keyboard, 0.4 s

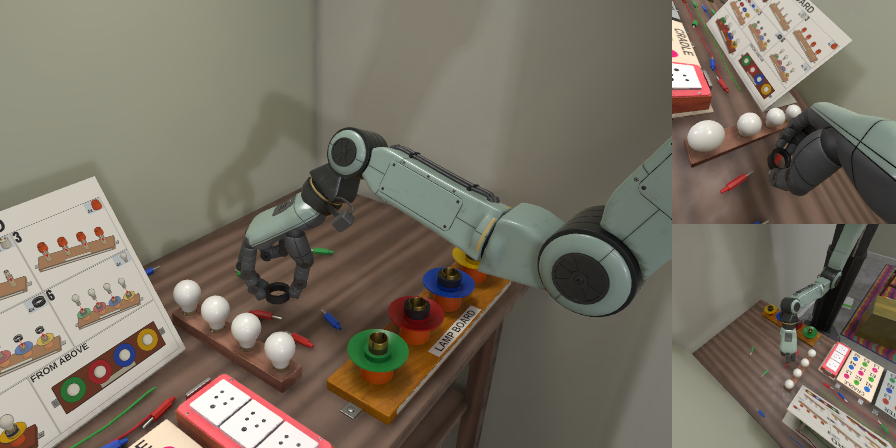R -90 515 723, 0 100 1, -99 0 10, 33, tips 20 28 148, 31 81 150, 8 81 150, -13 50 69. Base. Camera 1447, 0 48 88, 100 -1 0

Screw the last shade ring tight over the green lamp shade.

> d67 r22 s53 q7 x15 ring 0 2 -1
